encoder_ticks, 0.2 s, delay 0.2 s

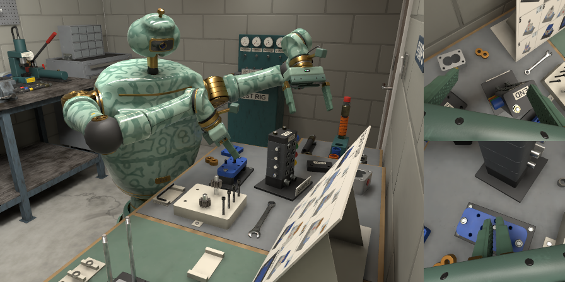R joints 105 4 -83 112 95 -84 -112, 401 157 91, 21 52 -83, 93 -37 0, 7. L joints 141 74 -94 114 -115 100 -2, 521 340 244, 56 -14 -82, -23 -97 1, 110. Torso joints 206. Base. Camera 1229 -370 506, -82 44 -35, 48 88 0
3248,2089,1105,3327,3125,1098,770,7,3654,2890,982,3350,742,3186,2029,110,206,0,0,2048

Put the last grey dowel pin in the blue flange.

3243,2082,1103,3313,3120,1101,762,0,3654,2891,982,3350,742,3186,2028,110,206,0,0,2048
